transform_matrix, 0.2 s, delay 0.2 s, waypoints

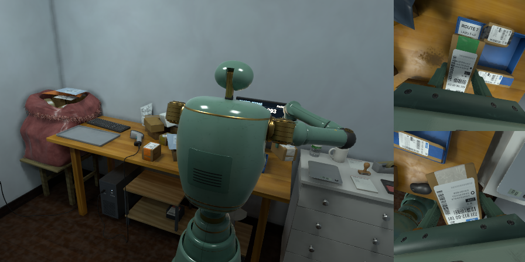R 395 -269 228, -1 0 -100, 52 -85 -1, 80. L 509 43 161, 14 0 -99, 1 -100 0, 52. Base. Camera -972 -243 786, 87 32 -37, 36 -93 6
right matrix: 0.854 0.520 -0.008 0.395 0.520 -0.854 0.001 -0.269 -0.006 -0.005 -1.000 0.228; gripper: 0.080
left matrix: 0.991 0.005 0.136 0.509 0.005 -1.000 0.003 0.043 0.136 -0.002 -0.991 0.161; gripper: 0.052
base: 0.000 0.000 0.000

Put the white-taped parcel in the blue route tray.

right matrix: 0.854 0.520 -0.007 0.394 0.520 -0.854 0.001 -0.269 -0.006 -0.005 -1.000 0.229; gripper: 0.065
left matrix: 0.991 0.005 0.136 0.509 0.005 -1.000 0.003 0.044 0.136 -0.002 -0.991 0.136; gripper: 0.037
base: 0.000 -0.001 0.000
